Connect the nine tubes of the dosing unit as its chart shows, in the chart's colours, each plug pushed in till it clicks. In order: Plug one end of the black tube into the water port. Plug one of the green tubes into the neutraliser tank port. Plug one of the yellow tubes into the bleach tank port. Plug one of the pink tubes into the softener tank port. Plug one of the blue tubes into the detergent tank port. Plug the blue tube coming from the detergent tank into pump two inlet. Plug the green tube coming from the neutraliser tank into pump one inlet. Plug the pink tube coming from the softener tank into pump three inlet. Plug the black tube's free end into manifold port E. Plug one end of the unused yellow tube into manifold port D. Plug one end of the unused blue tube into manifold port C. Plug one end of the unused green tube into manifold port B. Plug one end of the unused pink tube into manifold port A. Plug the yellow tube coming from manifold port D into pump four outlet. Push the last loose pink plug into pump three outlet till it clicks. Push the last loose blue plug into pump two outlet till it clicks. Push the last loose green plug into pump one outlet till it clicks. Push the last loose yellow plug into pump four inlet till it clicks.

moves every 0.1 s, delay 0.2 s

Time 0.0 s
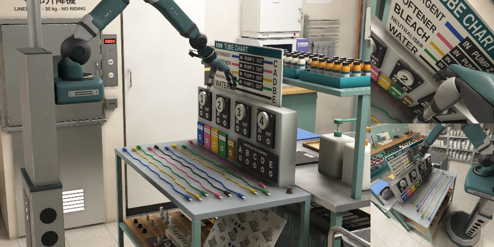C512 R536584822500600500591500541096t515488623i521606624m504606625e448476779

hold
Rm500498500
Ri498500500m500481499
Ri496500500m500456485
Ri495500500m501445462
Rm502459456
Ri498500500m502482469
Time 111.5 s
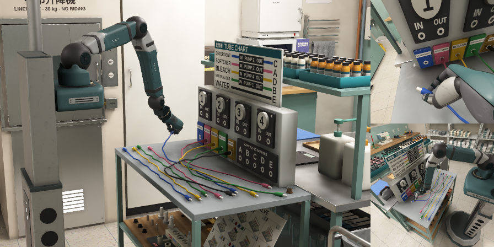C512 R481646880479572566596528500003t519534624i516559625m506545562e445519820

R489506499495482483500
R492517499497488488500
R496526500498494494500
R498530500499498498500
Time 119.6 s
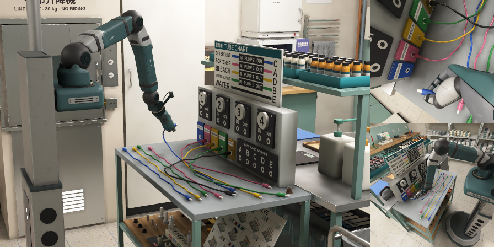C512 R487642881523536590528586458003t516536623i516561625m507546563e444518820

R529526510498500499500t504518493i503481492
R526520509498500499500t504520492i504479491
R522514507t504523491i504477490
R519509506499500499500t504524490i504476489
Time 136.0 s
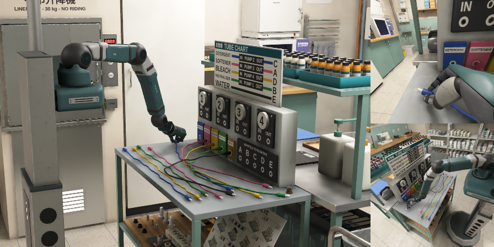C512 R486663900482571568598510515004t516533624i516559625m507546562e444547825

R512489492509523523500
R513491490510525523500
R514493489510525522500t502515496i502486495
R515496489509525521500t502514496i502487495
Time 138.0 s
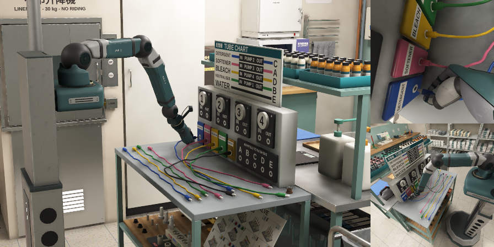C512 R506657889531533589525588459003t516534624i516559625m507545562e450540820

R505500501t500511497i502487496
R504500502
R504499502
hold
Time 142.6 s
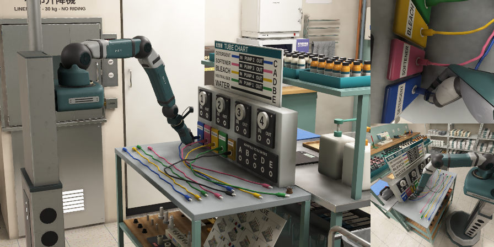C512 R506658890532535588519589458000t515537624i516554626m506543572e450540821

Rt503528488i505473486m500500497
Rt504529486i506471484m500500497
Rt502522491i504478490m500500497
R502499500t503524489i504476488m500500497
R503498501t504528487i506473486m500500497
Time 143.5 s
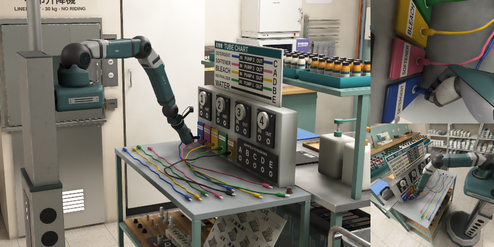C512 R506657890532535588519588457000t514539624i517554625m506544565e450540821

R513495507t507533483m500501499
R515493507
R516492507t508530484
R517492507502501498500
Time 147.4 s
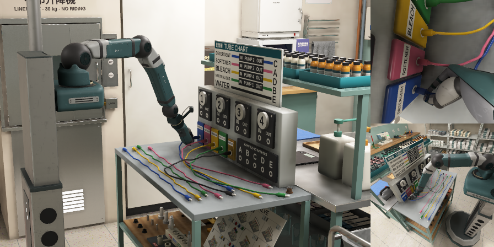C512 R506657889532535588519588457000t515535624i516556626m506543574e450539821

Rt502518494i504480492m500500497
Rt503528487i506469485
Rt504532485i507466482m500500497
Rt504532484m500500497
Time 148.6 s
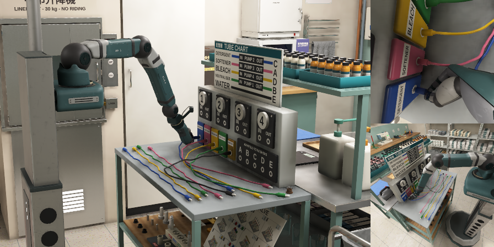C512 R506657890532536588519588457000t515539624i516554626m507544565e450540821

R512495506m500501499
R515493506
R516493507
R517492507
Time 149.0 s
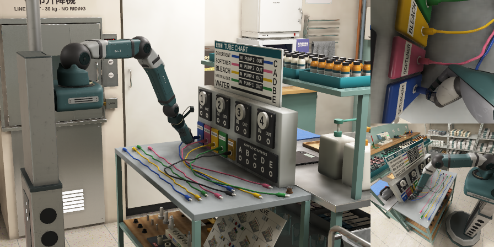C512 R506658890532537587518588456000t512541623i516553626m507544563e450541821

R517492508503501498500
R518491508
hold
R518491508
hold
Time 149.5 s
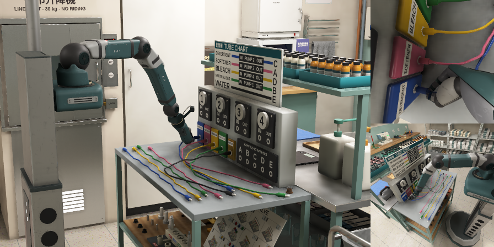C512 R506658891532538587517588456000t511542622i516553626m507545563e450541821

R518491508
hold
R518491508
R518490509
hold
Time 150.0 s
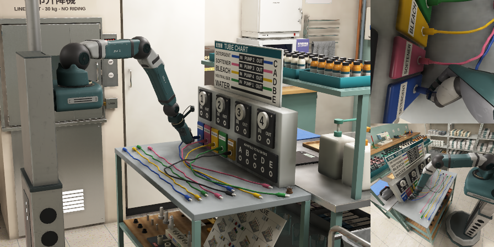C512 R506657891532538587517588455000t511542622i516553626m507545563e450541821

R518490509
R518490509
hold
R518490509
hold
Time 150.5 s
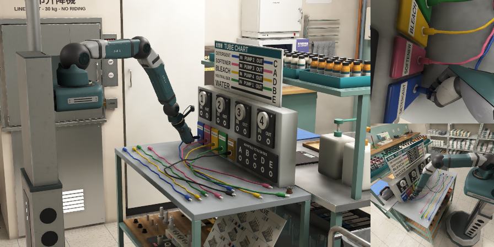C512 R506657891532538587517588455000t511542622i516553626m507545563e450541821

hold
R518490509
R518489510
R519489511
R520489511
R520489511503500497500
hold
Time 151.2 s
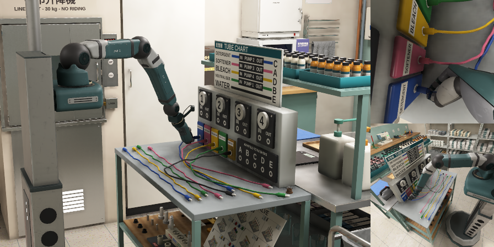C512 R506657891532538587517588455000t511542622i516553626m507545563e450541821

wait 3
R519489512
R519489513
R519488513
R519487511
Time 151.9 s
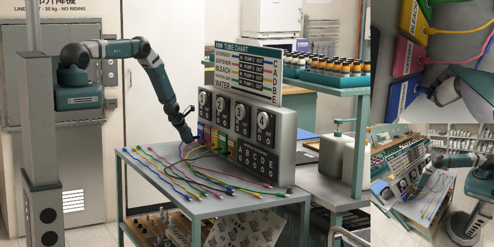C512 R506657891532538587517588455000t511543622i516554626m507545563e450541821

R520488509
R520489508
R520490508
R520491509
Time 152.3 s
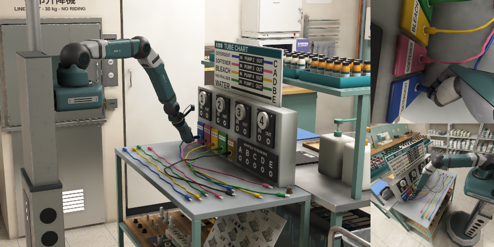C512 R506657892532538587517588455000t512545621i516555626m507545563e450541821

R519490509
R519489510
hold
hold
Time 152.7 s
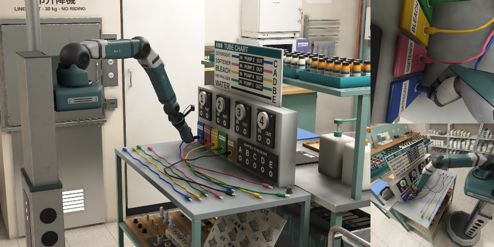C512 R506657892532538587517588455000t512545621i516554626m507545563e450541821

R509495500503500497500
R501500493
R500501493
hold
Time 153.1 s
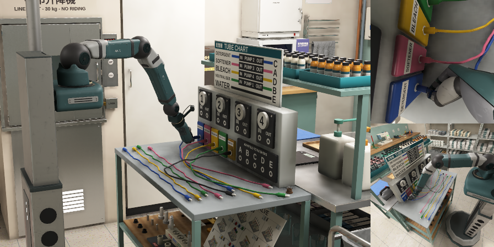C512 R506657891532536587518588457000t511544621i516553626m507545563e450540821

R502498494
R501498495
Rt508527486i507466480
R500499497500500500500t506518492i505476487m500500502
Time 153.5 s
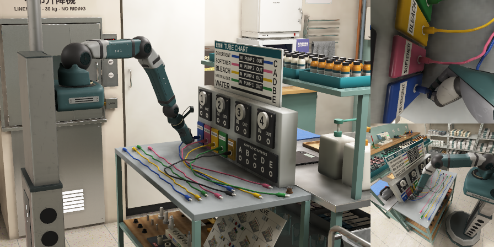C512 R506658891532535588519588457000t511544621i516552626m507545563e450540821

R500500499t505499500i501496497m500500504
Rt504486503i499511500m500498508
R500498497t503484503i498514500m500499509
Rt502485502i498515501
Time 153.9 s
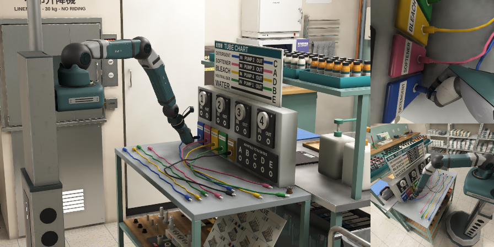C512 R506658891532536588519588457000t514540622i517554624m507544567e449541821

R500498497t500494501i499506501m500500502
R500499497t500499500i500501500m500500501
R500499498t500502500i500498500
R501499498
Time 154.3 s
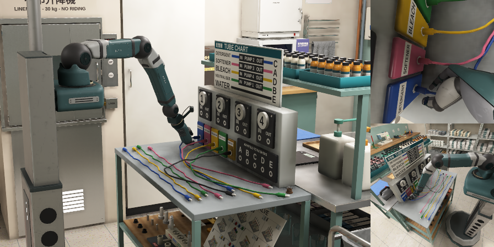C512 R506657890532535588519588457013t515527625i515566626m507543573e450540821

hold
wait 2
Rt500505500i501495500
R501501500
Rt500505500i501494500
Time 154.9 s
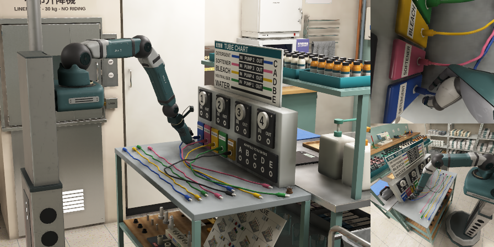C512 R506657890532535588519588457009t515530625i515564626m507543574e450539821

Rt500505500i500495500
Rt500505500i500495500
Rt500505500i501494500
Rt500505498i501494498
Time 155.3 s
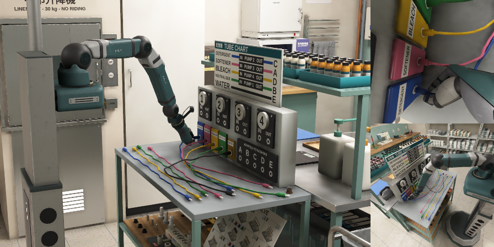C512 R506657890532535588519588457000t515535625i516558626m507543574e450540821

Rt501516494i503483493m500500498
Rt503526489i505474488m500500497
Rt503528488i506472487m500500497
Rt503528487i506472486m500500497
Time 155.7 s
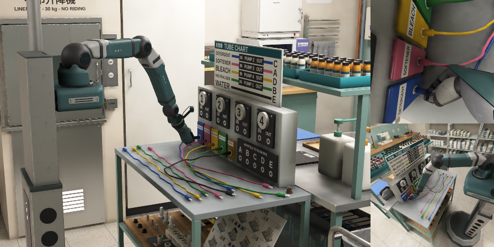C512 R506657890532535588519588457000t516538624i516556626m507543573e450540821

Rt503529487i506471485m500500497
Rm500500497
R502499500t504533484i507468482m500500497
R503499501t504535482i507465480m500500497
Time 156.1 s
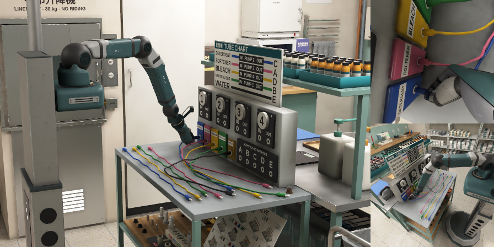C512 R506657890532536588519588457000t515538624i516555626m507544569e450540821

R505498502m500500497
R507497504m500500497
R508496505
R510495506501501499500
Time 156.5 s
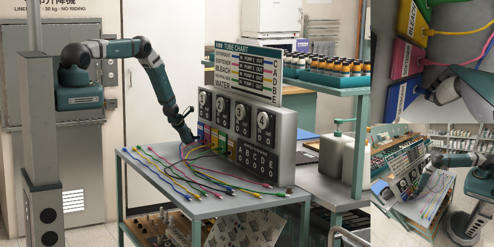C512 R506657890532536588519588457000t514539624i516555626m507544565e450540821

R512495508m500501499
R513494509
R514493509
R515492508
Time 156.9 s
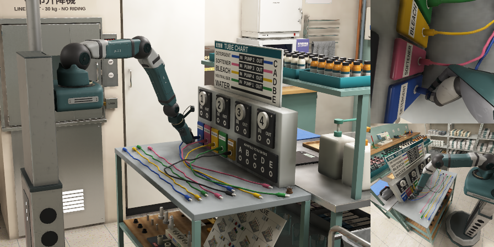C512 R507657891532537587518588456000t512541623i516555626m507544564e450541821

R515492508
R515491509
hold
hold
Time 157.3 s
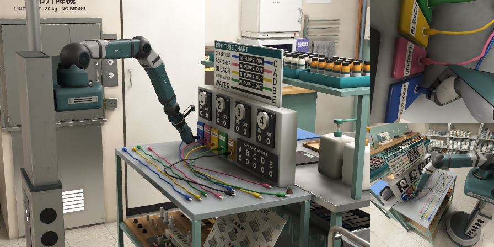C512 R507657891532538587517588455000t511542623i516556626m507545563e450541821

hold
hold
R507496501
R501500496
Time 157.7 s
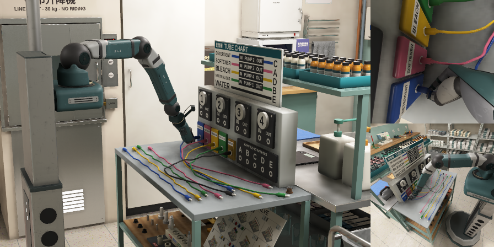C512 R507657891532538587517588455000t512543623i516556626m507545563e450541821

R500500495502499498500
R501499496
hold
hold
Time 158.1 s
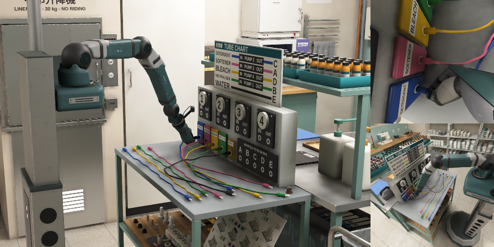C512 R507658891532536588519588457000t511543623i516553625m507545563e450541821

R500499499500500500500
hold
hold
R501499497i507467480
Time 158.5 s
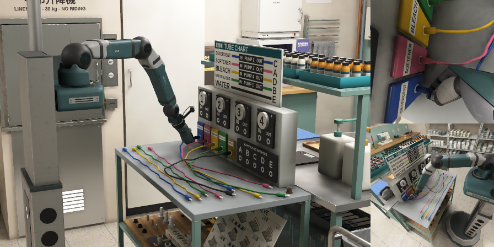C512 R507658892532536588519588457000t512543623i517553625m507545563e450541821

hold
R500499499500500500500
hold
hold
hold
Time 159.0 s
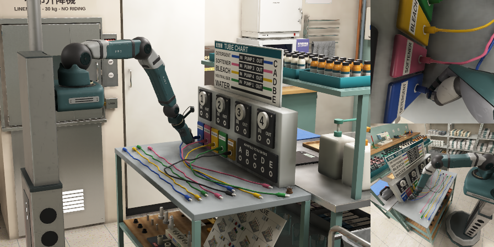C512 R506658892532536588519588457000t512544622i517552625m507545563e450541821

R500499500
hold
R500499499
hold
Ri507468481
R501498497t507522489i505475486m500500501
R501497494501501499500t505504498i502493496m500498504
R501494487t504488502i499509500m500498507
R501489480500502499500t503484502i498513500m499499508
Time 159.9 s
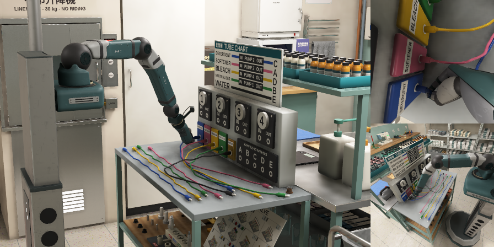C512 R506658892532536588519588457000t512544622i517553625m507544565e450541821

R495483475t504485501i498512500m499501506
R485482477500500500500t502492501
R479482474497495496500t500498500i499502500m500500502
R479481466494488491500t499501500
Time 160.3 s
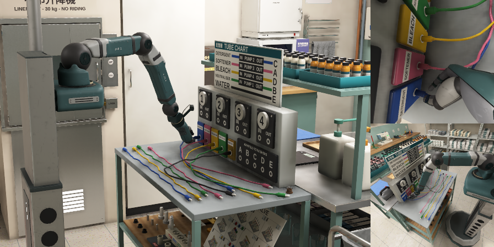C512 R505653884534535587519588457011t516528624i515565625m506543573e450531819

R491485454489481486500i500499501m500500501
R507492447485477481500
R516497446482475479500i500499500
R518498446480475479500
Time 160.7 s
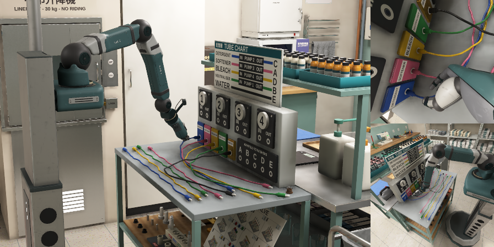C512 R499646868522541589541579454012t515528624i515566626m506543574e454520813

R518496446479476480500
R518496445478476480500
R518497446476476481500
R517497447475476482500
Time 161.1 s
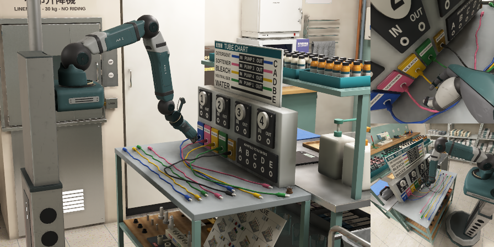C512 R506646845507561579577547457011t515528624i515565625m506543574e462516801

R516497448475477483500
R515497448474477484500
R516498449473477485500
R515499449472477486500
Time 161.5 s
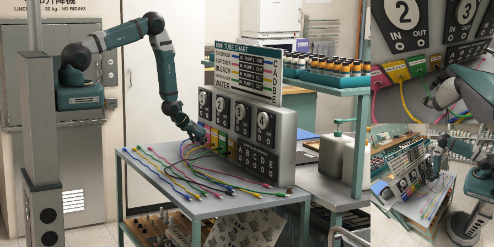C512 R514645820503586550598508480011t515528624i515565625m506543574e467513789

R515498450471477487500
R514498451471478488500
R514499451471478489500
R513500451470478490500
